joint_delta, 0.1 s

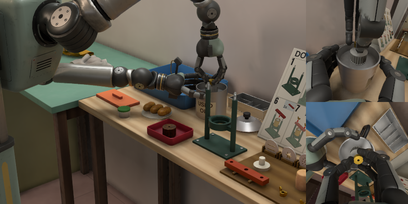R joints -44 141 21 98 -52 26 -163, 554 -404 985, 4 -5 -100, 51 -86 6, 19, tips 0 -16 145, 23 9 145, 0 21 148, -23 8 145. L joints 38 -11 -66 66 -6 -8 119, 552 -392 944, 42 -90 -13, -91 -42 -1, 102, tips 0 63 144, 23 -52 146, 0 -57 146, -23 -56 146. Torso joints 732. Base. Camera -899 -1193 1584, 75 54 -38, 57 -82 -2

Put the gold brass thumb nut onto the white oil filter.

R499501501499500500500485t500509497i500500500m500484495r500501500 L500500500500500500500485t500495501i500500500m500504501r500503500 B500500500
